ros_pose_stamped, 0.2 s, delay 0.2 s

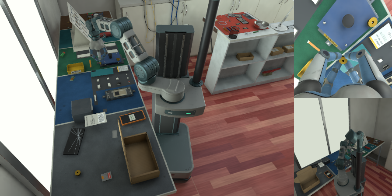R -286 -519 87, 1 0 -100, 95 32 1, 19, tips 0 -18 157, 19 0 157, 0 19 157, -19 0 157. Base. Camera 945 -125 933, -70 -3 -71, -3 100 0
pose: {position: {x: -0.2859, y: -0.5187, z: 0.0874}, orientation: {x: 0.583, y: 0.813, z: 0.002, w: 0.002}}
gripper: {position: 0.0188}
thumb: {thumb_x: 0.0000, thumb_y: -0.0185, thumb_z: 0.1568}
index: {index_x: 0.0192, index_y: 0.0000, index_z: 0.1574}
middle: {middle_x: 0.0000, middle_y: 0.0193, middle_z: 0.1570}
ring: {ring_x: -0.0186, ring_y: 0.0000, ring_z: 0.1570}
base: {forward: 0.0000, left: 0.0000, turn_left: 0.000}

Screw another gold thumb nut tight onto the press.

pose: {position: {x: -0.3067, y: -0.5052, z: 0.0849}, orientation: {x: 0.604, y: 0.797, z: -0.001, w: 0.000}}
gripper: {position: 0.0037}
thumb: {thumb_x: 0.0000, thumb_y: -0.0003, thumb_z: 0.1475}
index: {index_x: -0.0108, index_y: 0.0000, index_z: 0.1390}
middle: {middle_x: 0.0000, middle_y: -0.0099, middle_z: 0.1394}
ring: {ring_x: 0.0097, ring_y: 0.0000, ring_z: 0.1395}
base: {forward: -0.0002, left: 0.0000, turn_left: 0.000}
